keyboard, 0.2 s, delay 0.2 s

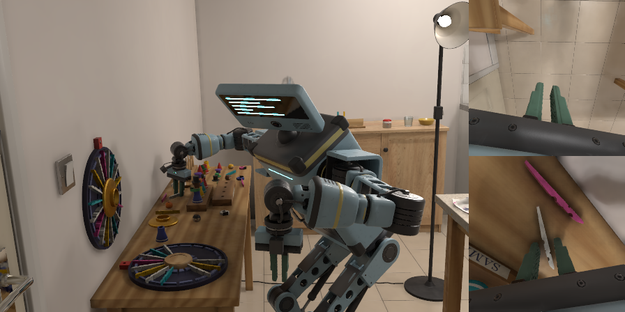R -291 663 2152, -9 99 6, -80 -11 59, 24. L 86 565 1098, -1 100 0, 96 1 -27, 13. Base. Camera 678, -1 23 97, 100 5 0

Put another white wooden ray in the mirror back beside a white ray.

R> x24
